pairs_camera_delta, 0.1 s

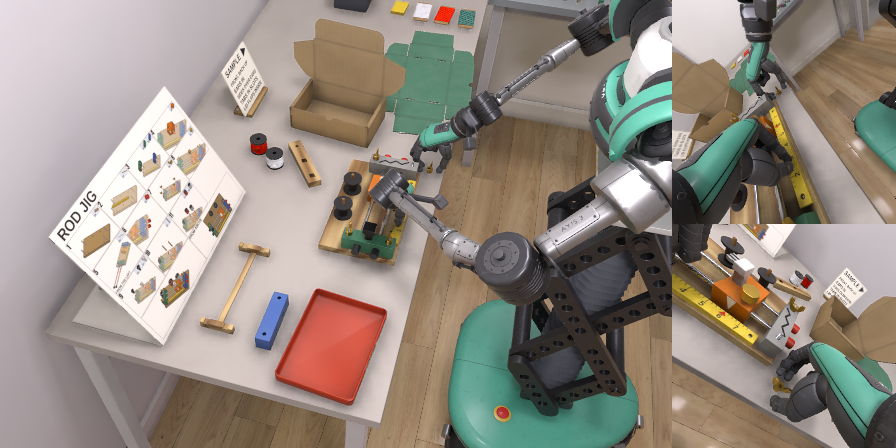R 235 -143 1660, 0 66 75, -96 -20 18, 29, tips 15 24 125, 24 69 126, 6 68 125, -10 41 62, -22 39 57. L 144 -10 1502, -1 67 75, -27 72 -64, 0, tips 14 -40 124, 17 -51 125, 6 -44 68, -10 -41 61, -21 -40 55. Base. Camera 1157, 1 -67 -75

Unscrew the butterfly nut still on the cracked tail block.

R: position x=-1 y=+0 z=+0 grip=+1 thumb thumb_x=+0 thumb_y=-1 thumb_z=+0 index index_x=+0 index_y=+0 index_z=+0 middle middle_x=+0 middle_y=+1 middle_z=+0 ring ring_x=+0 ring_y=+0 ring_z=+4 little little_x=+0 little_y=+0 little_z=+2 | L: position x=+0 y=+3 z=+3 rotation rx=-0.1 ry=+0.1 rz=+0.0 grip=+1 thumb thumb_x=+1 thumb_y=-4 thumb_z=-1 index index_x=+0 index_y=+5 index_z=-1 middle middle_x=+0 middle_y=+0 middle_z=+0 ring ring_x=+0 ring_y=+0 ring_z=+0 little little_x=+1 little_y=+0 little_z=+1 | base forward=+0 left=+0 turn_left=+0.0
